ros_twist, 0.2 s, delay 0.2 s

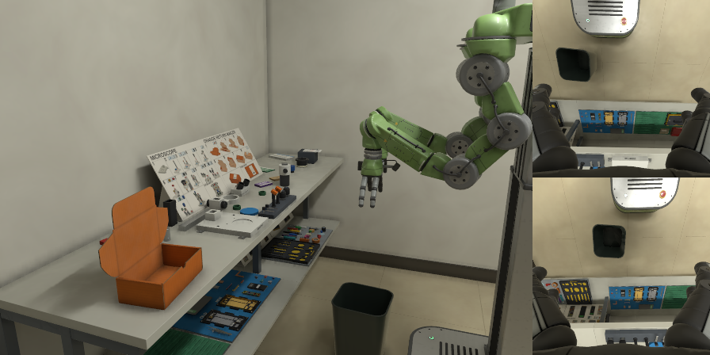R 400 -167 146, 0 0 -100, 0 100 0, 126, tips 18 -101 127, 18 100 130, -18 100 130, -18 -99 131. L 385 114 147, 0 0 -100, 0 100 0, 126, tips 19 97 130, 18 -97 132, -18 -96 132, -18 96 132. Base. Camera 195 1542 596, 37 -90 -25, -93 -37 -2

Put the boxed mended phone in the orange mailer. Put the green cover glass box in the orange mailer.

right_twist: {linear: {x: 0.000, y: 0.000, z: 0.000}, angular: {x: 0.00, y: 0.00, z: 0.00}}
right_gripper: {position: 0.126}
right_thumb: {thumb_x: 0.000, thumb_y: 0.000, thumb_z: 0.000}
right_index: {index_x: 0.000, index_y: 0.000, index_z: 0.000}
right_middle: {middle_x: 0.000, middle_y: 0.000, middle_z: 0.000}
right_ring: {ring_x: 0.000, ring_y: 0.000, ring_z: 0.000}
left_twist: {linear: {x: 0.000, y: 0.000, z: 0.000}, angular: {x: 0.00, y: 0.00, z: 0.00}}
left_gripper: {position: 0.126}
left_thumb: {thumb_x: 0.000, thumb_y: 0.000, thumb_z: 0.000}
left_index: {index_x: 0.000, index_y: 0.000, index_z: 0.000}
left_middle: {middle_x: 0.000, middle_y: 0.000, middle_z: 0.000}
left_ring: {ring_x: 0.000, ring_y: 0.000, ring_z: 0.000}
cmd_vel: {linear: {x: -0.041, y: -0.048}, angular: {z: -0.01}}
